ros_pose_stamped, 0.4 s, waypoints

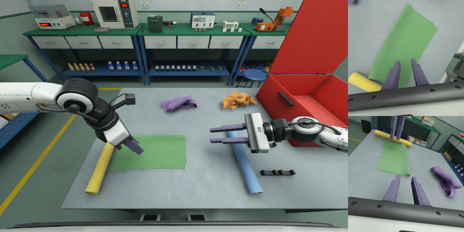R 403 -159 898, 22 86 -47, 97 -12 22, 33. L 356 140 891, 5 -23 -97, -78 -62 11, 33. Base. Head 0 48. Camera 149 0 1299, 67 0 -74, 0 -100 0
right_pose: {position: {x: 0.4026, y: -0.1592, z: 0.8981}, orientation: {x: -0.603, y: -0.608, z: -0.444, w: 0.263}}
right_gripper: {position: 0.0330}
left_pose: {position: {x: 0.3563, y: 0.1403, z: 0.8913}, orientation: {x: 0.898, y: -0.424, z: 0.070, w: 0.096}}
left_gripper: {position: 0.0330}
base: {forward: 0.0000, left: 0.0000, turn_left: 0.000}
head: {pan: -0.002, tilt: 0.839}

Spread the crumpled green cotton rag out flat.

right_pose: {position: {x: 0.4705, y: -0.1696, z: 0.9032}, orientation: {x: -0.640, y: -0.581, z: -0.425, w: 0.267}}
left_pose: {position: {x: 0.3719, y: 0.0668, z: 0.8832}, orientation: {x: 0.964, y: -0.257, z: 0.029, w: 0.069}}
base: {forward: -0.0001, left: 0.0000, turn_left: 0.000}
